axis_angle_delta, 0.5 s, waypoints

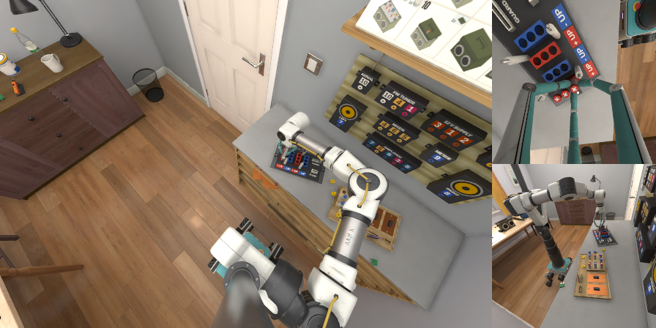R 560 180 68, -2 2 -100, -74 68 3, 18, tips 0 -15 199, 14 8 200, -13 8 199. Base. Camera 50 36 1047, 31 26 -92, 63 -77 0

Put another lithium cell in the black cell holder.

position: 0.0 -0.1 2.4; gripper: 2.6; thumb: 0.0 -0.5 0.0; index: 0.4 0.2 0.0; middle: -0.4 0.2 0.0
base: 0.0 0.0 0.0
